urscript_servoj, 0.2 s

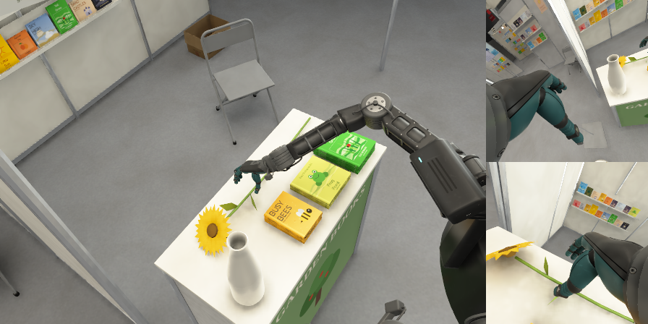R joints 97 56 -117 84 -125 38 -98, 694 -387 1190, 21 18 -96, 89 -44 11, 73, tips 15 2 124, 21 91 125, 4 91 126, -13 91 121. L joints -4 124 42 99 123 -77 20, 451 305 1641, 2 -4 -100, -97 22 -3, 96, tips 15 12 123, 21 -106 124, 4 -106 125, -13 -107 122. Torso joints 596. Base. Camera 483 511 2452, 15 -62 -77, -99 -11 -10
servoj([1.7017, 0.9821, -2.0486, 1.4624, -2.1869, 0.6570, -1.7034]) # right
rq_move(60) # right
set_thumb([0.015, 0.002, 0.124]) # right
set_index([0.021, 0.091, 0.125]) # right
set_middle([0.004, 0.091, 0.126]) # right
set_ring([-0.013, 0.091, 0.121]) # right
servoj([-0.0650, 2.1727, 0.7355, 1.7273, 2.1382, -1.3470, 0.3500]) # left
rq_move(0) # left
set_thumb([0.015, 0.012, 0.123]) # left
set_index([0.021, -0.106, 0.124]) # left
set_middle([0.004, -0.106, 0.125]) # left
set_ring([-0.013, -0.107, 0.122]) # left
set_torso([0.596])
set_base([0.000, 0.000, 0.0000])

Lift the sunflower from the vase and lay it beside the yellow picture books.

servoj([1.7963, 1.0176, -2.0842, 1.5482, -2.1524, 0.7125, -1.7118]) # right
servoj([-0.0663, 2.1785, 0.7386, 1.7184, 2.1424, -1.3512, 0.3466]) # left
set_torso([0.594])
